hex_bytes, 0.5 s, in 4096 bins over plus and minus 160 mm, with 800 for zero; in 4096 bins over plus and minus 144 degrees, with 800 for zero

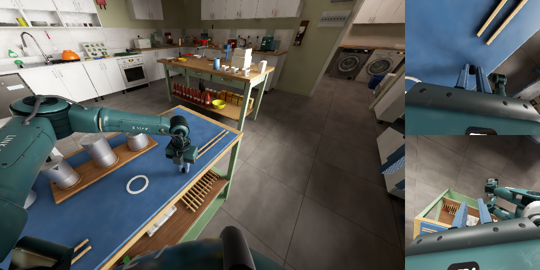R 368 218 151, -1 100 -1, -8 -1 -100, 25. L -77 457 350, -1 100 0, 96 1 -27, 18. Base. Head 11 39. Camera 1310, 0 62 78, 100 0 0

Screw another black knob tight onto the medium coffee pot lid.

800800800800800800C697B65CF6227FF7FE721FEE800800800800800
